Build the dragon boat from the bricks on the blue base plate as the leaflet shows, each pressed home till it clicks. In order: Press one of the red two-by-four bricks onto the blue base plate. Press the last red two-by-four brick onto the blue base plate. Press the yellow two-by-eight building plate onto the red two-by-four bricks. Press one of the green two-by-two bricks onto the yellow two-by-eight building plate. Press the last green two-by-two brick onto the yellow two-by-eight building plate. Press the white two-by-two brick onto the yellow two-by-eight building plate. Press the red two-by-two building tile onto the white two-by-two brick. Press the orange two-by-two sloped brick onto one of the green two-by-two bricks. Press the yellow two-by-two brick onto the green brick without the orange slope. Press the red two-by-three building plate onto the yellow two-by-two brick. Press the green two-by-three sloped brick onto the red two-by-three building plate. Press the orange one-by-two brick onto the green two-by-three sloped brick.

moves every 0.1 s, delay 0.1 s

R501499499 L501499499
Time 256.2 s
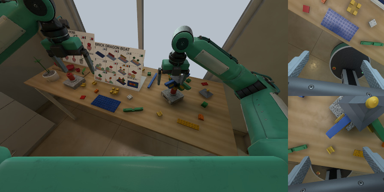C550 R533590343499600500600501500110e614574316 L427565339500600500600500501110e357551293

R500498499 L501498499
R500495499e499496500 L500494499e501496501
R500490499e500491500 L500490499e501491501
R501485499e500486500 L501485498e501486501
R501481499e500483500 L501481498e501483501
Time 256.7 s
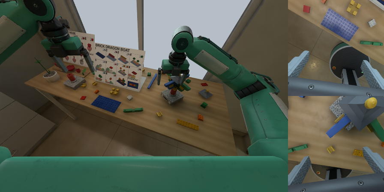C550 R533590343499600500600501500110e614574316 L427565339500600500600500501110e357551293

R501477499e499479500 L501476499e501479502
R500474498e499476501 L500474499e501476502
R500472498e499476501 L500472499e502476502
R500474499e499477501 L501474499e502477502
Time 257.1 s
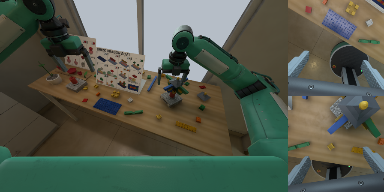C550 R533589343499600500600501500110e614573316 L427565339500600500600500500110e357550294

R501478500e499479500 L501477499e501479502
R501479499e500480500 L501479499e501480501
R501479499e500480500 L500479499e501480501
R501481499e500482500 L500480498e501482501
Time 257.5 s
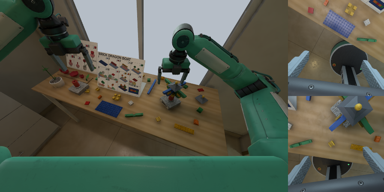C550 R533588343499600500600501500110e614573317 L427564339500600500600500500110e358550294

R500480499e499482500 L501480498e501482501
R500479499e499480500 L501479499e501480502
R500477499e500478500 L501477499e501478502
R501476498e500478500 L500476499e501477501
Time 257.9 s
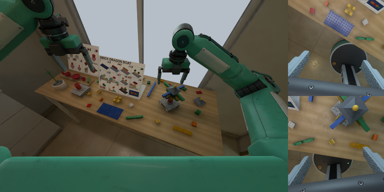C550 R533588343499600500600501500110e614573317 L427564338500600500600500500110e358550294

R501478498e500479500 L501478499e501479501
R501478499e500480500 L501478499e501480502
R501478499e499479500 L501477499e501479502
R500477499e499478500 L500477498e501478501
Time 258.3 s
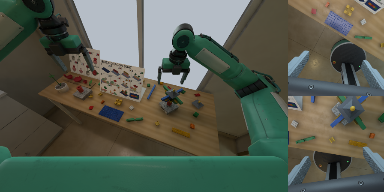C550 R533588343499600500600501500110e614572317 L427564339500600500600500500110e358549294

R500476499e499477500 L500476498e501478501
R501476499e499477500 L501476498e501478502
R501476499e500477500 L501476499e501477502
R501476499e500478500 L501476499e501477501
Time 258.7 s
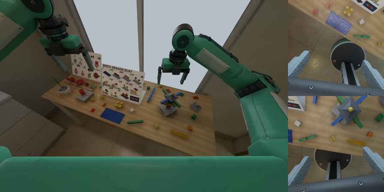C550 R533589343500600500600500500110e614573317 L427564338500600500600500501110e358550294

R501477498e499479500 L501477499e501478501
R500477498e499478500 L501477499e501478502
R500479499e500478500 L501478498e501479501
R501482499e500481500 L500481498e500481501
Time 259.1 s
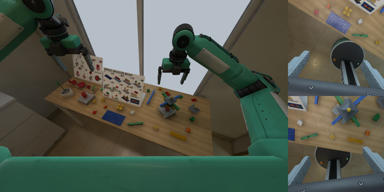C550 R533589343499600500600501500110e614573316 L427564338500600500600500501110e358550294

R501486499e500485499 L500485499e500484500
R500490499e501489499 L501490499e501489500
Re500496500
hold
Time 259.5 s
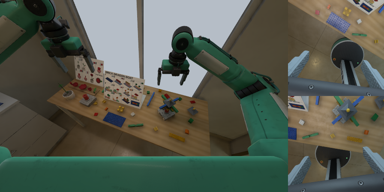C550 R533590343499600500600501500110e614574316 L427566338500600500600500501110e357551293

hold
hold
R501498498 B504502504
B510506512
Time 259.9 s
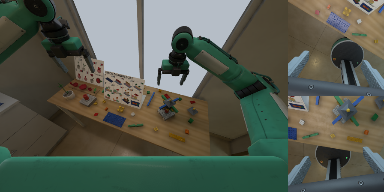C550 R533590343499600500600501500110e614574316 L427566338500600500600500501110e357551293

B518510521
B526515530
B533519538
B539523546
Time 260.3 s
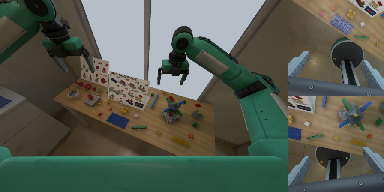C550 R533590344499600500600501500110e613574317 L427565339500600500600500500110e356551295

B544527552
B548530557
B551532562
B553533564
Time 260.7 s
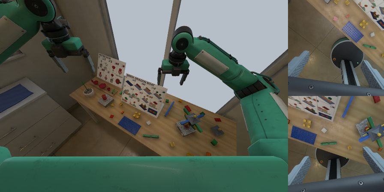C550 R533590343499600500600501500110e614574316 L427565339500600500600500501110e356551293

B554534565
B555534565
B553533563
B550531560
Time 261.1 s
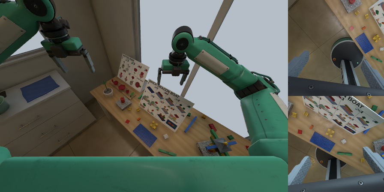C550 R533590343499600499600501500110e614574316 L427566338500600500600500501110e357550293

B546528556
B542525550
B536521543
B530518535
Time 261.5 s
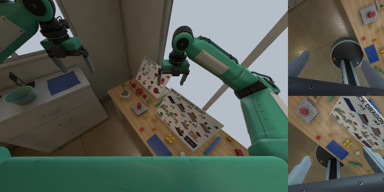C550 R533590342500600499600500500110e613574319 L427566338500600500600500501110e355550292

B523513527
B515509518
B507504509
hold
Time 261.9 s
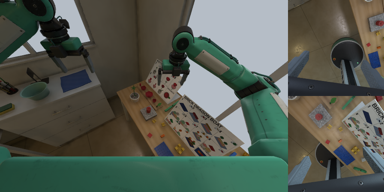C550 R533590342500600499600500500110e615574315 L428566338500600500600500501110e358550292

hold
hold
hold
hold
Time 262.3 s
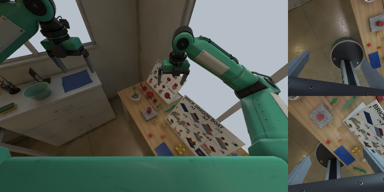C550 R533590343499600500600501500110e614574317 L427565338500600500600500500110e357551294

hold
hold
hold
hold
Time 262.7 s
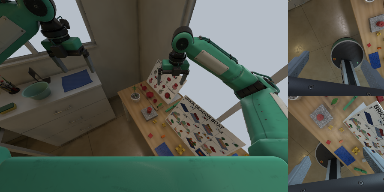C550 R533590343500600500600500500110e614574316 L427566338500600500600500500110e357550293

hold
R506504505500499500460e506496497
R513510511500498500460e516488492
R523517518500498500460e524480487
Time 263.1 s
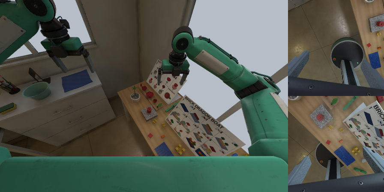C550 R534591344500600500600500500102e615573316 L427566338500600500600500501110e357550293

R530522525500497500468e527477484
R534525529500496500500e524479484
R536526531500496500500e517491487
R536527531501496500500e514504488
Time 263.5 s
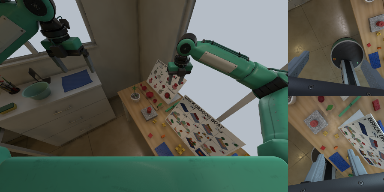C550 R545600354500600499600500505048e625564310 L427565338500600500600500501110e357551293

R536528529501496501500e510510490
R539528526500496500500
R542529522500496500500
R543529518501496500500
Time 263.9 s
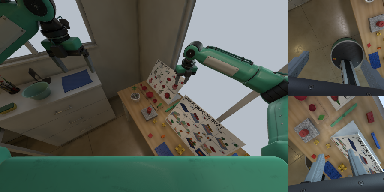C550 R563614368500600499599501512048e632568303 L427566338500600500600500500110e357551293

R544529515501496500500
R545529511501496500500
R546529508500496500500
R547528504500496499500
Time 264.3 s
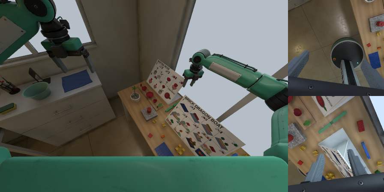C550 R580625374499600500599501517048e636571298 L427566338500600500600500501110e357551293

R548529501501497499500
R545532500501497500500
R542535499500496500500
R536539499500496500500
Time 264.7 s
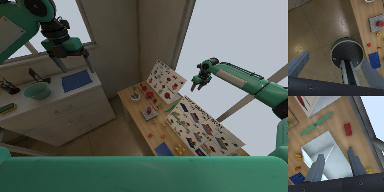C550 R600639376499600500598501522048e641575291 L427566338500600500600500500110e357551293

R531544499501496500500
R523549500501496499500
R516551499501496499500
R508553499500497500500e488519507
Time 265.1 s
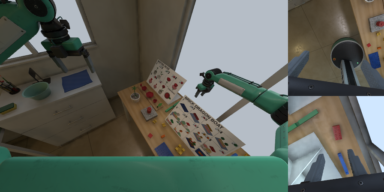C550 R613658376500600500596500528048e641581288 L427566338500600500600500500110e357551293

R503554499500498500500
R499552500
R499548499
R499537498
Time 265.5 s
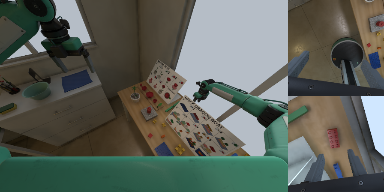C550 R616683376500600499595501531048e634593292 L427566338500600500600500500110e357551293

R500523498
R499510499
hold
hold
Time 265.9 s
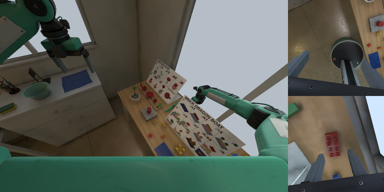C550 R616693376500600499595500531048e631596292 L427566338500600500600500500110e357551293

R500499499
hold
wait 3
R499498499
R499497498
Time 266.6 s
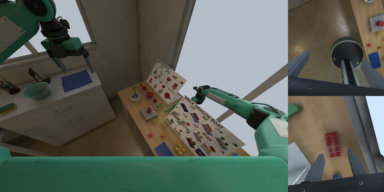C550 R616693376500600500595500531048e631596293 L427566338500600500600500501110e357551293

hold
hold
hold
R498506500
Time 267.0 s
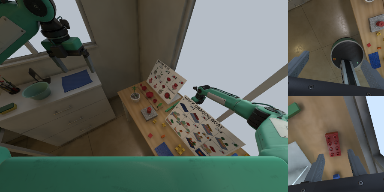C550 R615692376500600500595500531048e632596292 L427566338500600500600500500110e357551293

R496513502
R495521502
R496525501500501500500
R497523500e484511509
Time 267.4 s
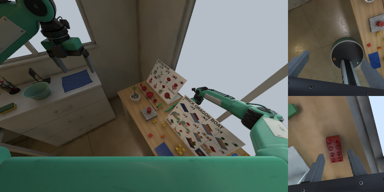C550 R614699377500600499595500531048e628599294 L427566338500600500600500500110e357551293

R499516499
R501508499
R500504499
R499501499
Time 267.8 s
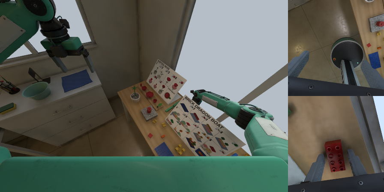C550 R614705377500600500595500530048e624603296 L427565338500600500600500500110e357550293

hold
R500500499
R501499499501500500460
R500499499501500500460
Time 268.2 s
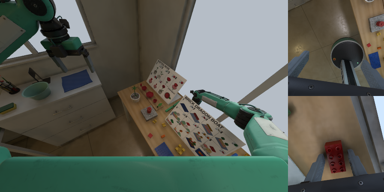C550 R614706377500600500595500530036e624603296 L427565338500600500600500500110e357550293

R500499499500500500464
R499499499
hold
hold
hold
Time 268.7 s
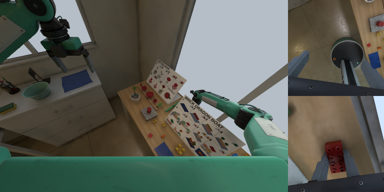C550 R614706377500600500595500530030e624603296 L427565338500600500600500501110e357550293

hold
R500490499
R500479499
R500465499
R500455499
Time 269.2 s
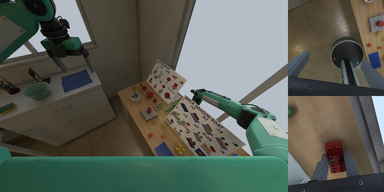C550 R614700377500600500595500530030e628599294 L427565338500600500600500500110e357550293

R500447499
R500445498e517474495
R500445499e514474498
R499444499
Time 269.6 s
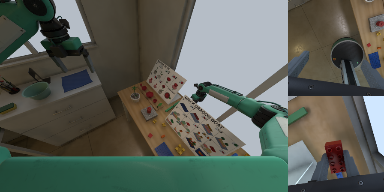C550 R614682377500600500595500530030e635591292 L427565338500600500600500501110e357550293

R499445499
R499444499500499500500
R499445498
R498444496500498500500e507479499
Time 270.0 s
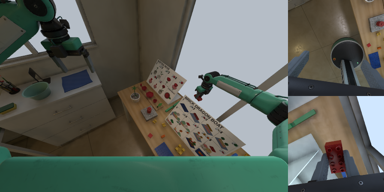C550 R613656377500600500595500531030e642579288 L427565338500600500600500501110e357550293

R493446491500498500500e508479496
R488449484500498500500e508480495
R481456476499498500500e509485490
R475465468499498500500
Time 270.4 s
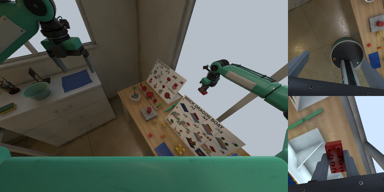C550 R611636373500600501594500533030e645572285 L427565338500600500600500500110e357550293

R470477462500498500500
R468486459500498500500
R466494456499498500500
R465499456499498501500
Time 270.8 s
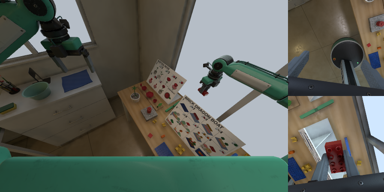C550 R599625359501600501593499536030e650569279 L427565338500600500600500500110e357550293

R464504456499497501500
R465508457
R466512458500498500500
R467516458500498500500e498506501
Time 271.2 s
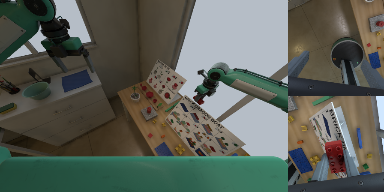C550 R585626341500600500592500539030e652569275 L427565339500600500600500500110e357550293

R467521459500498501500e497507503
R468525461499498501500
R470528463499497501500
R472530465500497500500
